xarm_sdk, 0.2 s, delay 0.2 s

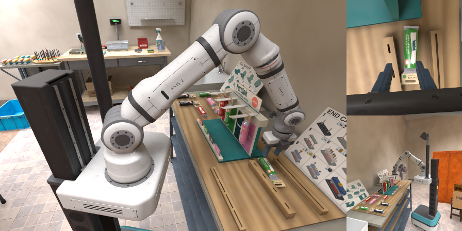R 588 243 943, 0 19 -98, 95 30 5, 41. Base. Camera 289 -429 1491, -15 85 -51, 98 18 -1
arm.set_servo_cartesian([588.3, 242.9, 942.9, 176.8, -10.4, 108.0])
arm.set_gripper_position(317)
base.move(0.0, 0.0, 0.0)

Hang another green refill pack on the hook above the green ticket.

arm.set_servo_cartesian([611.2, 232.7, 909.8, 179.9, -10.1, 104.5])
base.move(-0.1, 0.0, 0.0)
